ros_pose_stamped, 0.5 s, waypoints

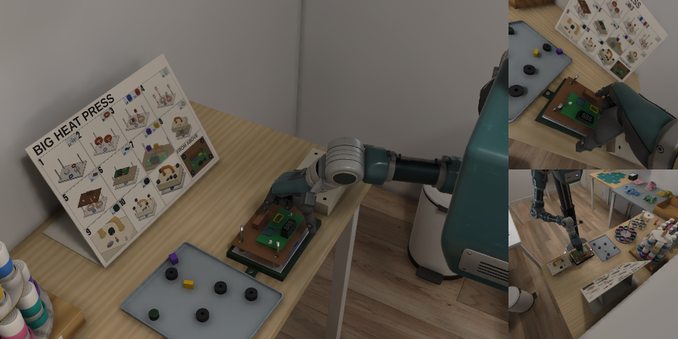R 437 -190 88, 0 1 -100, 100 -9 0, 71, tips 15 -12 123, 16 105 124, 6 43 76, -10 40 66, -21 39 59. Base. Camera 73 631 1024, 35 -66 -66, -88 -47 -1
pose: {position: {x: 0.4372, y: -0.1904, z: 0.0880}, orientation: {x: -0.738, y: -0.675, z: -0.006, w: 0.003}}
gripper: {position: 0.0706}
thumb: {thumb_x: 0.0149, thumb_y: -0.0118, thumb_z: 0.1228}
index: {index_x: 0.0156, index_y: 0.1049, index_z: 0.1240}
middle: {middle_x: 0.0063, middle_y: 0.0427, middle_z: 0.0758}
ring: {ring_x: -0.0103, ring_y: 0.0405, ring_z: 0.0657}
little: {little_x: -0.0214, little_y: 0.0393, little_z: 0.0593}
base: {forward: 0.0000, left: 0.0000, turn_left: 0.000}

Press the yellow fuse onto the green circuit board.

pose: {position: {x: 0.4372, y: -0.1904, z: 0.0980}, orientation: {x: -0.711, y: -0.703, z: -0.004, w: 0.000}}
gripper: {position: 0.0470}
thumb: {thumb_x: 0.0150, thumb_y: 0.0060, thumb_z: 0.1241}
index: {index_x: 0.0149, index_y: 0.0903, index_z: 0.1251}
middle: {middle_x: 0.0060, middle_y: 0.0433, middle_z: 0.0743}
ring: {ring_x: -0.0103, ring_y: 0.0408, ring_z: 0.0662}
little: {little_x: -0.0214, little_y: 0.0386, little_z: 0.0601}
base: {forward: 0.0004, left: 0.0010, turn_left: 0.001}
